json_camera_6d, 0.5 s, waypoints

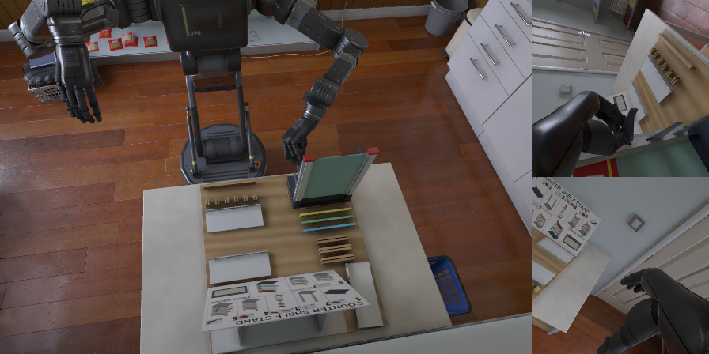R -417 -193 843, -4 48 87, 15 87 -47, 96, tips 15 -12 123, 21 106 124, 4 106 125, -13 107 122, -28 104 102. L 101 -53 1066, 17 89 43, 95 -27 18, 0, tips 15 -41 124, 23 -54 125, 5 -52 125, -10 -43 56, -22 -41 51. Base. Camera 1981, 4 -48 -88
{"right": {"position": [-0.417, -0.193, 0.843], "rotation": [0.988, -0.109, 0.108, 0.148, 0.869, -0.472], "gripper": 0.096, "thumb": [0.015, -0.012, 0.123], "index": [0.021, 0.106, 0.124], "middle": [0.004, 0.106, 0.125], "ring": [-0.013, 0.107, 0.122], "little": [-0.028, 0.104, 0.102]}, "left": {"position": [0.101, -0.053, 1.066], "rotation": [-0.275, -0.377, 0.885, 0.946, -0.272, 0.178], "gripper": 0.000, "thumb": [0.015, -0.041, 0.124], "index": [0.023, -0.054, 0.125], "middle": [0.005, -0.052, 0.125], "ring": [-0.010, -0.043, 0.056], "little": [-0.022, -0.041, 0.051]}, "base": [0.000, 0.000, 0.000]}

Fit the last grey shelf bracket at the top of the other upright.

{"right": {"position": [-0.417, -0.192, 0.843], "rotation": [0.988, -0.109, 0.108, 0.147, 0.869, -0.472], "gripper": 0.096, "thumb": [0.015, -0.012, 0.123], "index": [0.021, 0.106, 0.124], "middle": [0.004, 0.106, 0.125], "ring": [-0.013, 0.107, 0.122], "little": [-0.028, 0.104, 0.102]}, "left": {"position": [0.113, -0.055, 1.066], "rotation": [-0.093, -0.437, 0.895, 0.995, -0.070, 0.069], "gripper": 0.000, "thumb": [0.017, -0.060, 0.116], "index": [0.022, -0.045, 0.122], "middle": [0.005, -0.042, 0.120], "ring": [-0.011, -0.043, 0.056], "little": [-0.021, -0.041, 0.052]}, "base": [0.000, 0.000, 0.000]}
